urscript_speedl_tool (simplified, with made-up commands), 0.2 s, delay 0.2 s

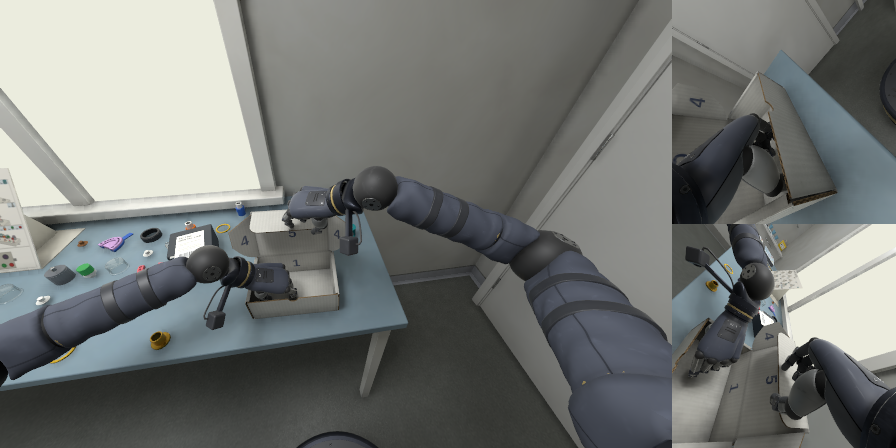R -78 347 396, -20 90 39, -96 -27 12, 24, tips 14 20 124, 15 75 126, 6 43 74, -9 40 66, -22 39 59. L -150 535 330, -4 97 24, -99 0 -15, 26, tips 14 -19 124, 14 -77 125, 6 -44 73, -10 -41 65, -22 -39 59. Base. Camera 551, 0 65 76, 100 0 0

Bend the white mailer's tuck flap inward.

right: speedl(in_tool([0.031, -0.001, -0.060, 0.01, -0.01, 0.04]), a=5)
right: rq_move(192)
right: set_thumb([0.007, -0.007, 0.006])
right: set_index([0.000, 0.000, 0.000])
right: set_middle([0.000, 0.000, 0.000])
right: set_ring([0.000, 0.000, 0.000])
right: set_little([0.000, 0.000, 0.000])
left: speedl(in_tool([0.000, 0.000, 0.000, 0.00, 0.00, 0.00]), a=5)
left: rq_move(176)
left: set_thumb([0.000, 0.000, 0.000])
left: set_index([0.000, 0.000, 0.000])
left: set_middle([0.000, 0.000, 0.000])
left: set_ring([0.000, 0.000, 0.000])
left: set_little([0.000, 0.000, 0.000])
set_base([0.000, 0.000, 0.00])
